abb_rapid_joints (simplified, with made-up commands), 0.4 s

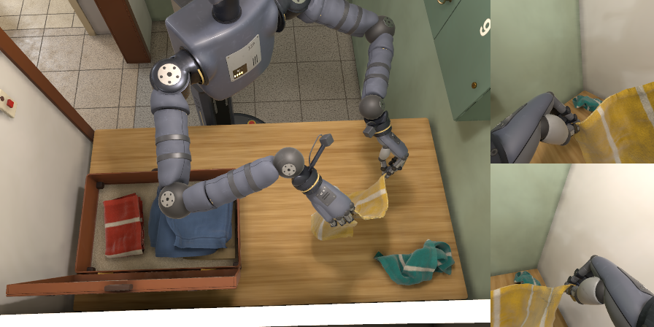R joints 78 38 -61 106 41 -72 67, 640 -95 435, 35 28 -89, 93 -2 36, 0, tips 14 45 124, 22 53 127, 3 50 126, -12 47 122, -28 49 109. L joints 58 45 -66 108 23 -64 100, 633 147 263, 35 -42 -84, -89 -43 -15, 0, tips 16 -42 123, 22 -50 125, 4 -45 124, -13 -47 122, -28 -49 109. Torso joints 797. Base. Camera 661 -430 1402, -28 21 -94, 65 76 -2
T_ROB_R: MoveAbsJ [77.8,37.8,-61.5,106.4,40.8,-72.0,67.0], v10, fine, tool0;
T_ROB_R: g_MoveTo 0.0;
T_ROB_R: Set_thumb [13.5,45.1,124.0];
T_ROB_R: Set_index [21.9,53.2,126.5];
T_ROB_R: Set_middle [2.8,50.2,125.7];
T_ROB_R: Set_ring [-12.4,46.6,121.8];
T_ROB_R: Set_little [-28.0,49.2,109.3];
T_ROB_L: MoveAbsJ [57.8,44.7,-65.8,107.7,23.4,-64.1,99.5], v10, fine, tool0;
T_ROB_L: g_MoveTo 0.0;
T_ROB_L: Set_thumb [16.1,-41.9,123.4];
T_ROB_L: Set_index [22.1,-49.6,125.5];
T_ROB_L: Set_middle [4.3,-44.9,124.2];
T_ROB_L: Set_ring [-13.0,-46.8,121.9];
T_ROB_L: Set_little [-27.8,-49.0,109.3];
Set_torso [797.4];
Set_base [0.0,0.0,0.0];

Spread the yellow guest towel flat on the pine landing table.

T_ROB_R: MoveAbsJ [74.5,37.8,-63.1,103.4,38.2,-68.9,65.2], v150, fine, tool0;
T_ROB_R: Set_thumb [21.9,87.9,96.2];
T_ROB_R: Set_index [18.3,24.4,111.5];
T_ROB_R: Set_middle [5.8,35.8,117.9];
T_ROB_R: Set_ring [-12.4,47.3,121.8];
T_ROB_R: Set_little [-27.9,50.0,109.3];
T_ROB_L: MoveAbsJ [62.2,48.4,-66.9,104.6,29.8,-59.0,85.8], v150, fine, tool0;
T_ROB_L: Set_thumb [22.2,-82.3,97.5];
T_ROB_L: Set_index [17.1,-22.6,110.4];
T_ROB_L: Set_middle [6.0,-34.5,117.4];
T_ROB_L: Set_ring [-13.0,-46.7,121.9];
T_ROB_L: Set_little [-27.8,-49.2,109.3];
